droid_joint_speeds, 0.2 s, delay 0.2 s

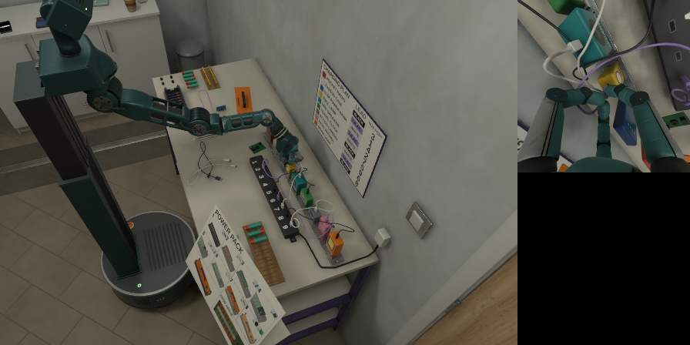R joints 12 56 41 -35 -56 -118, 729 -197 102, 28 -6 -96, -47 86 -19, 3, tips 0 -7 136, 10 6 154, -9 5 137. Torso joints 684. Base. Camera 221 -1145 1298, 22 60 -77, 94 -34 1

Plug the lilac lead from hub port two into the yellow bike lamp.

[0.00, -0.02, 0.03, 0.00, -0.01, -0.01, 1.00, 0.000, 0.000, 0.000, 0.000, 0.000, 0.000, 0.000, 0.000, 0.000, 0.000, 0.000, 0.000, 0.00]
